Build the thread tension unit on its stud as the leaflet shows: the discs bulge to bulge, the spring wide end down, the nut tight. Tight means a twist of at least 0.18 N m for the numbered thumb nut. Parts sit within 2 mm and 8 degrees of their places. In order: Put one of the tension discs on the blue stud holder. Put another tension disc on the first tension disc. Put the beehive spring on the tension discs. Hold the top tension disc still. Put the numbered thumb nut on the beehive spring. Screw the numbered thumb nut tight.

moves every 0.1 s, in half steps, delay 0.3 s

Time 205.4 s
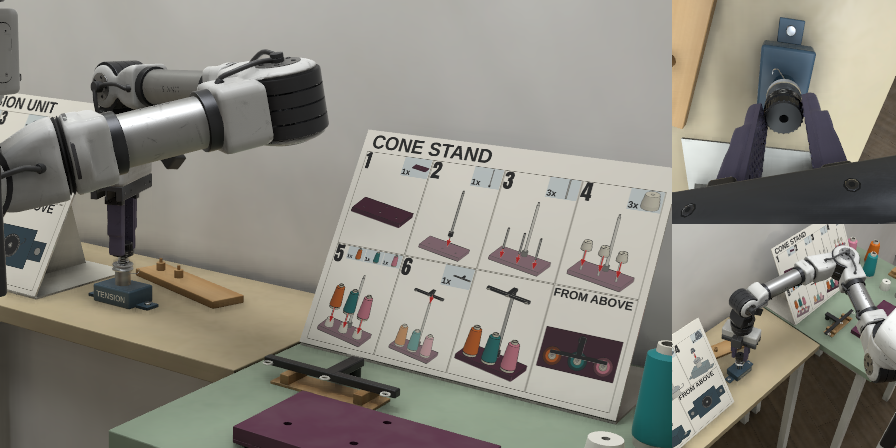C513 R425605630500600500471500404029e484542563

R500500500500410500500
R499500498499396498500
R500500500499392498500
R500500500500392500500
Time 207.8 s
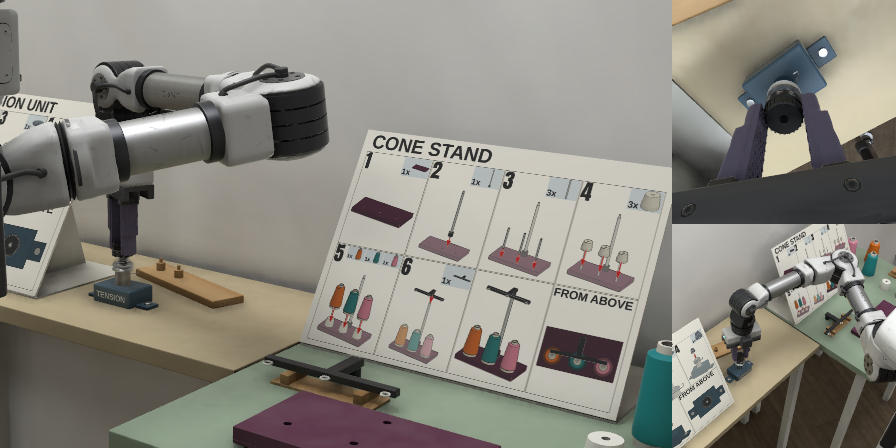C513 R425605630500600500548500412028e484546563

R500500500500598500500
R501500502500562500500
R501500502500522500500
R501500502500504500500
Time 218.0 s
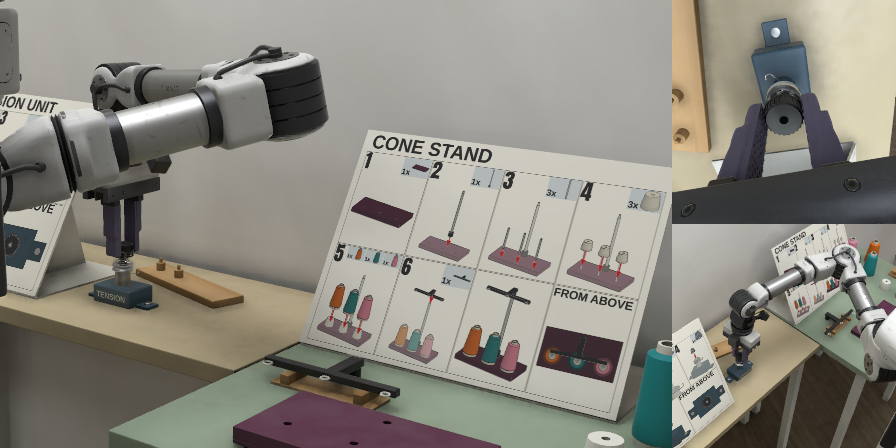C513 R425606630500600500450500413028e483540563

hold
hold
hold
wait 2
R500498500
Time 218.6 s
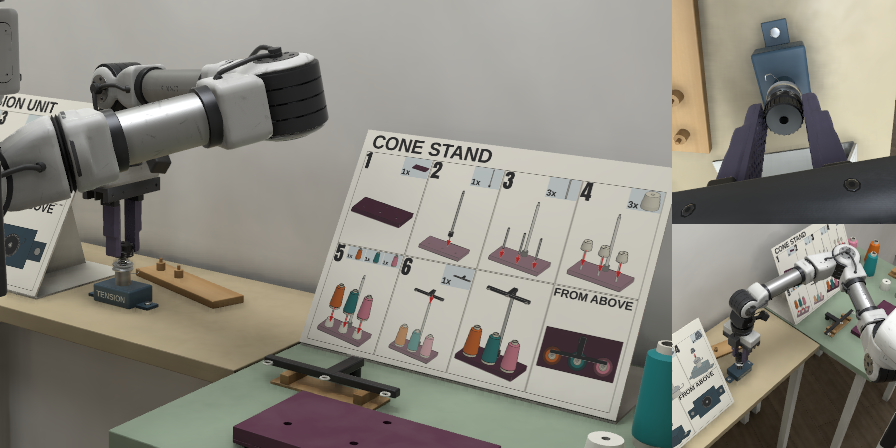C513 R425606630500600500450500414036e483540563

R500484500
R502464499500500500510
R507442496
R512426492
R515420489
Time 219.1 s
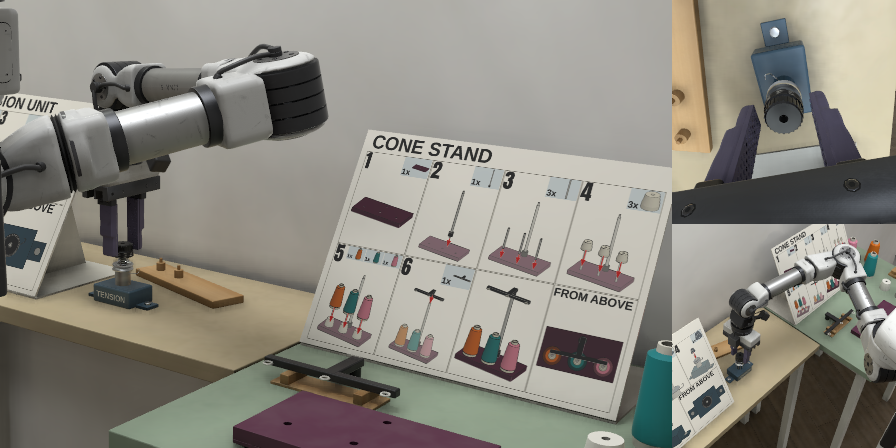C513 R425605630500600500449500414040e483540563

R515424489
R512442492
R509464495
R505484496
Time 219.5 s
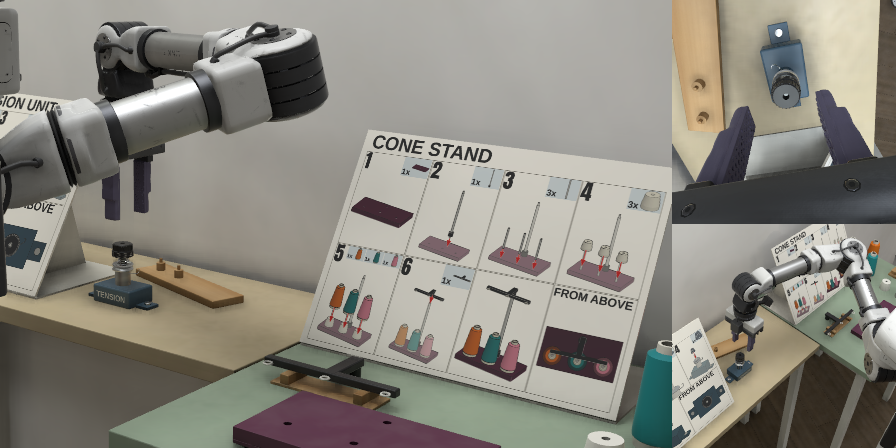C513 R428590629500600500449500414050e483533558

hold
hold
hold
hold
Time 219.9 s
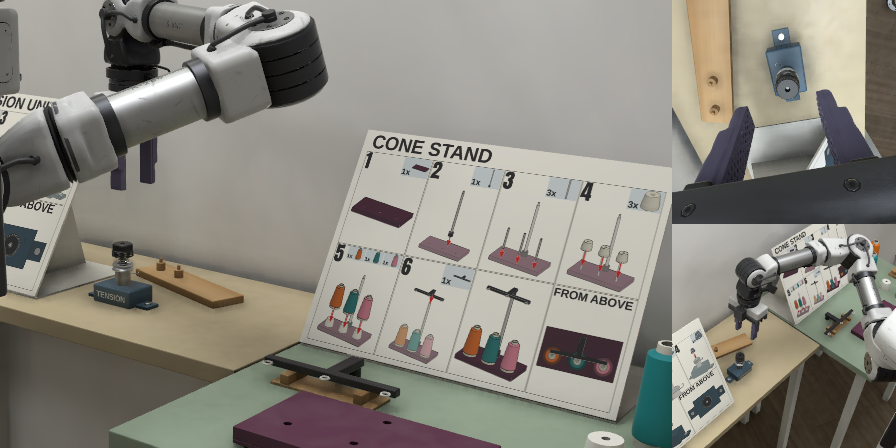C513 R430581627500600500449500414050e483529556

hold
hold
hold
hold
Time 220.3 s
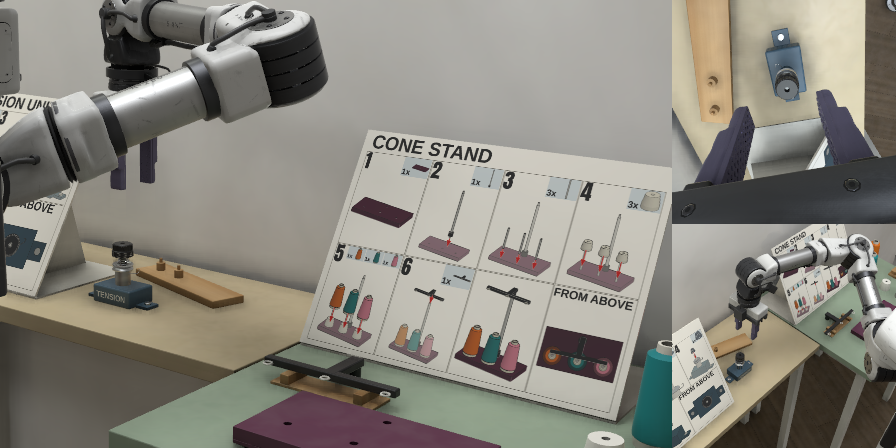C513 R430581627500600500449500414050e483529556

hold
hold
hold
hold
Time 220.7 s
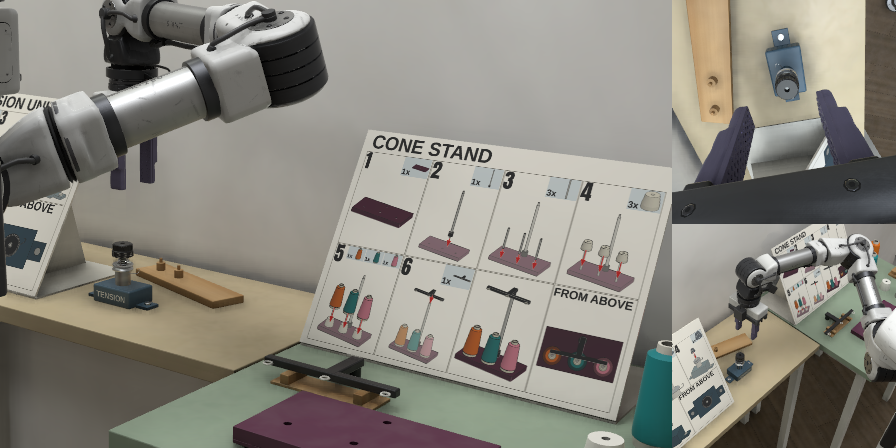C513 R430581627500600500449500414050e483529556

done
